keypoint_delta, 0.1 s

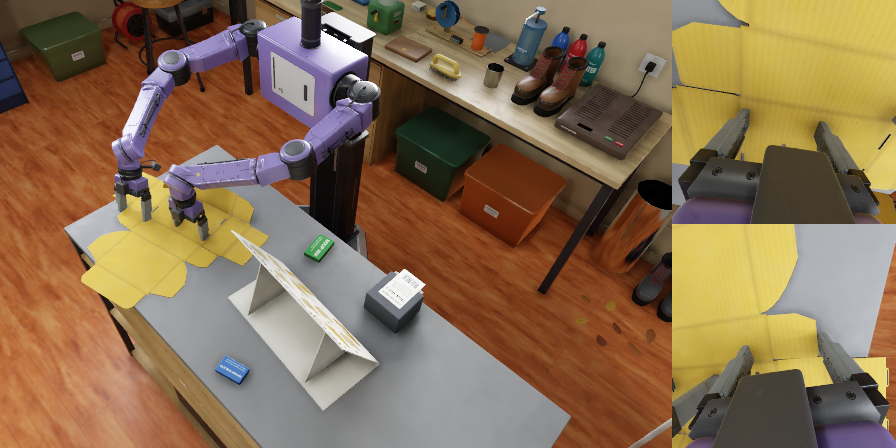R -565 1220 1095, -5 94 -33, -87 12 47, 94. L -380 1230 1043, 0 100 -1, -86 0 52, 94. Base. Camera 2065, 4 75 66, 100 -6 0

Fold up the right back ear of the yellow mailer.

R490485503528482494528508483 L501514500497500505504500499 B500500500
